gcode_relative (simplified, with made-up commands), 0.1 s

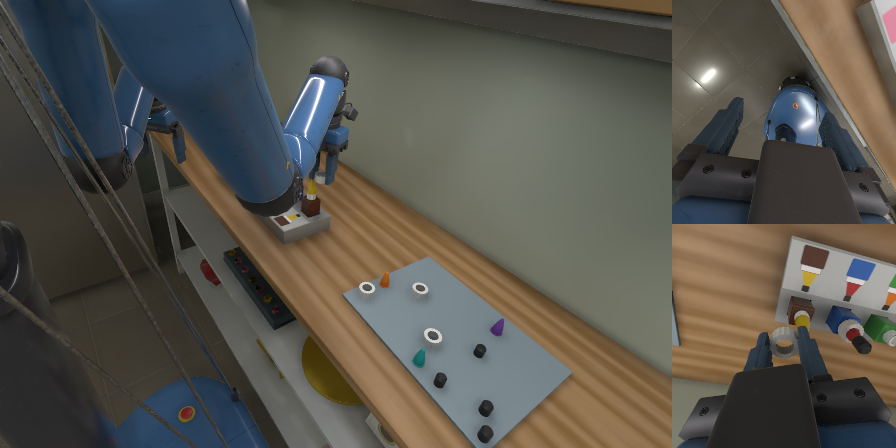R 483 91 158, 0 0 -100, -38 92 -1, 33. L 227 449 116, 2 4 -100, 66 -75 -1, 94. Base. Camera 14 -504 555, 55 61 -57, 79 -61 10

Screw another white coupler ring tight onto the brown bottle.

T1 G91 G1 X-1.2 Y5.9 Z-0.2 A-0.2 B0.5 C1.1 S27.4
